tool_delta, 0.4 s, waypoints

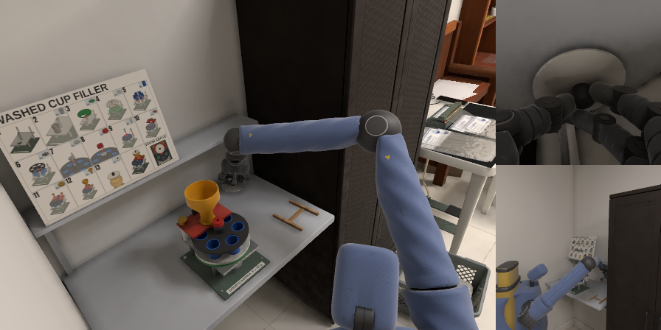R -135 802 1147, -14 85 51, -98 -19 5, 4, tips 0 -14 176, 15 20 178, -15 4 175. Base. Camera 838, -5 54 84, 100 10 0

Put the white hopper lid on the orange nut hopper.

R516494461498502495496t500509496i500487496m500499499 B500500500
